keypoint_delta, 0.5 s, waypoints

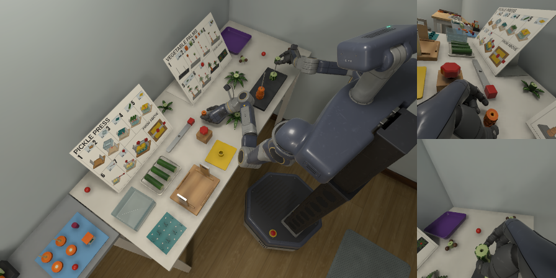R 338 1010 1040, -65 68 33, 44 0 90, 13, tips 15 27 124, 15 65 125, 7 45 63, -10 42 56, -22 42 51. L -54 1133 791, -62 64 45, 59 0 81, 25, tips 15 -19 125, 15 -74 125, 6 -43 74, -10 -40 66, -21 -39 60. Base. Camera 1170, -3 87 49, 100 3 0

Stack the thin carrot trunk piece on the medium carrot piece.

R500573500506500511494500487t500508499i501492498m500500500r500500500l500500500 L495514503493499489508500510t500492500i500508500m500500499r500500500l500500500 B500500500
